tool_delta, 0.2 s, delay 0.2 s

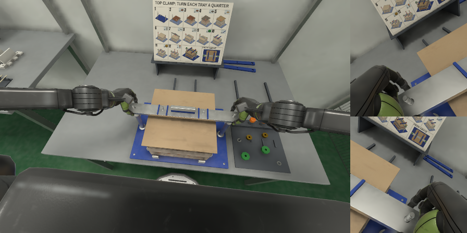R 242 489 286, -18 98 0, 10 1 99, 27, tips 15 19 124, 15 77 125, 6 45 63, -10 42 56, -22 41 51. L -179 489 330, 17 99 -2, -11 0 -99, 26, tips 16 -20 124, 17 -78 125, 6 -45 63, -10 -43 56, -22 -42 51. Base. Camera 1414, 0 86 51, 100 0 0

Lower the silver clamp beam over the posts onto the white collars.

R500501500500500500499t500498500i500502500m500500500r500500500l500500500 L499500500500500500499t500502500i500498500m500500500r500500500l501501501 B500500500
